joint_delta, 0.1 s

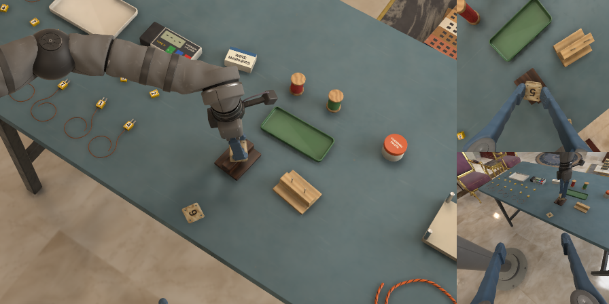R joints 11 51 14 140 -116 109 -57, 365 -210 267, 25 70 -67, 96 -29 6, 124. L joints 84 13 -97 46 -115 83 -8, 732 125 70, 16 -5 -99, -31 -95 0, 34. Camera 366 -640 1575, 20 44 -88, 92 -39 1

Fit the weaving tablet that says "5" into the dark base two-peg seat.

L495498500496500496500495
